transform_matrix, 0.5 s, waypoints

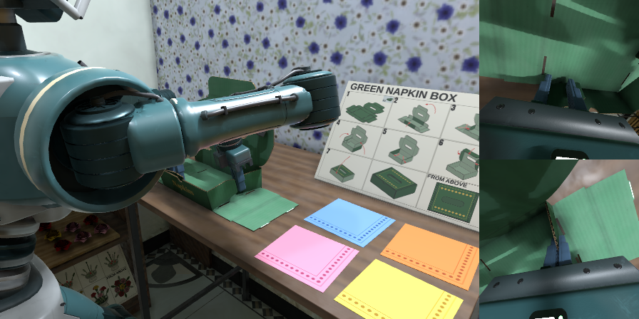R 459 -62 27, 22 -6 -97, -28 -96 -1, 2. L 375 102 30, 0 -17 -99, -3 -98 17, 30. Base. Camera -130 -625 421, 67 64 -37, 69 -73 -1
right matrix: 0.933 -0.284 0.219 0.459 -0.278 -0.959 -0.060 -0.062 0.227 -0.005 -0.974 0.027; gripper: 0.002
left matrix: 1.000 -0.027 0.004 0.375 -0.026 -0.985 -0.172 0.102 0.009 0.172 -0.985 0.030; gripper: 0.030
base: 0.000 0.000 0.000

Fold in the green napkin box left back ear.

right matrix: 0.940 -0.277 0.198 0.459 -0.269 -0.961 -0.064 -0.063 0.208 0.007 -0.978 0.022; gripper: 0.000
left matrix: 1.000 -0.026 0.002 0.418 -0.025 -0.985 -0.172 0.178 0.007 0.172 -0.985 0.040
base: -0.001 0.000 0.000
